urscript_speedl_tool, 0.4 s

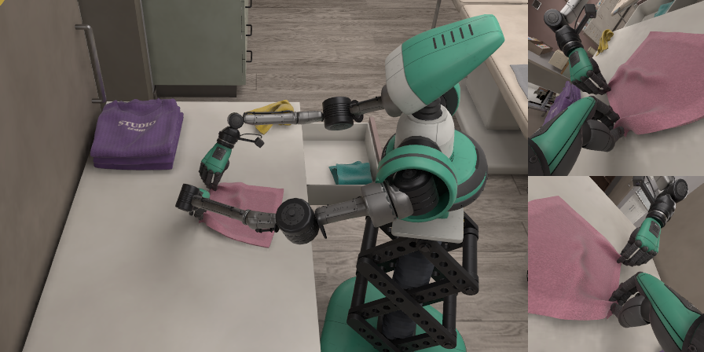R -149 1316 1423, -19 98 1, -41 -7 -91, 0, tips 15 47 121, 22 58 126, 4 56 125, -13 49 122, -28 52 110. L -190 1313 1275, -15 98 9, -24 5 -97, 0, tips 20 -46 122, 22 -61 126, 4 -51 123, -12 -50 122, -28 -52 109. Base. Camera 2139, 1 67 74, 100 -1 0

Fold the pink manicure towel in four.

speedl(in_tool([-0.013, 0.000, 0.016, -0.04, 0.02, 0.05]), a=5) # right
rq_move(255) # right
set_thumb([0.000, 0.000, 0.000]) # right
set_index([0.000, 0.000, 0.000]) # right
set_middle([0.000, 0.000, 0.000]) # right
set_ring([0.000, 0.000, 0.000]) # right
set_little([0.000, 0.000, 0.000]) # right
speedl(in_tool([-0.004, -0.001, 0.014, 0.06, 0.03, -0.05]), a=5) # left
rq_move(255) # left
set_thumb([0.000, 0.000, 0.000]) # left
set_index([0.000, 0.000, 0.000]) # left
set_middle([0.000, 0.000, 0.000]) # left
set_ring([0.000, 0.000, 0.000]) # left
set_little([0.000, 0.000, 0.000]) # left
set_base([0.000, 0.000, 0.000])
